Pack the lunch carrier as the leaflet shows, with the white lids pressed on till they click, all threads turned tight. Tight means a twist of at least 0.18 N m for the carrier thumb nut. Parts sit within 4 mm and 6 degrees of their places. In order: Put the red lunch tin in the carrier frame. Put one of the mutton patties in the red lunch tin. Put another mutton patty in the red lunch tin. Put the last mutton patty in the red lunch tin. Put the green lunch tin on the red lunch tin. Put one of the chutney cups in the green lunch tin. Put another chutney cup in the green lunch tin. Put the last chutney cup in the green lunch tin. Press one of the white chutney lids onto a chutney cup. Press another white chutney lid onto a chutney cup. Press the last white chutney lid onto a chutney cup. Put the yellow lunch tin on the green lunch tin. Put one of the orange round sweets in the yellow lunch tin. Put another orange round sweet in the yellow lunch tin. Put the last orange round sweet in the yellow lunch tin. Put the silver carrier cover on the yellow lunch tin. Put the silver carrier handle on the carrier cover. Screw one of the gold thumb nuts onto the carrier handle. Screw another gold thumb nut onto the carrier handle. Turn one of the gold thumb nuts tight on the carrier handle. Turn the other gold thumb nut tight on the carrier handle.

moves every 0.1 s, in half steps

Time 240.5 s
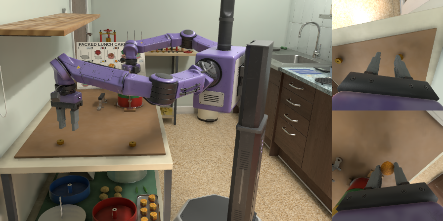C519 R453621690500600500564500577035e533553716 L416612514500600500404500527040e498570499

R500344492
R497350468
R495362440
R492388406
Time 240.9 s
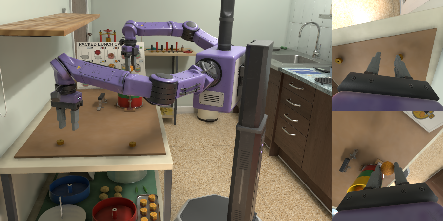C519 R453592686499600500564501577035e534541709 L416612514500600500404500527040e498570499

R489416378
R486454358
R486490356
R489544380
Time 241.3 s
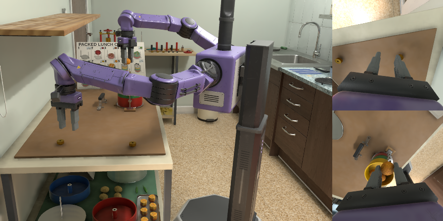C519 R451582664500600500564500577035e528537694 L416612513500600500404500527040e498570499

R492592414
R496614456
R499610482
R500582498e493528518
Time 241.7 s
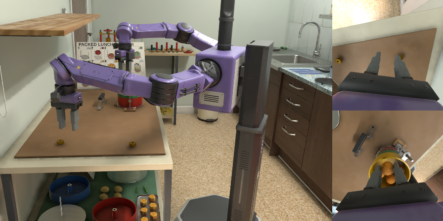C519 R449598653500600500564500577035e524544692 L416612514500600500404500527040e498570499

R500556500
R500528500
hold
hold
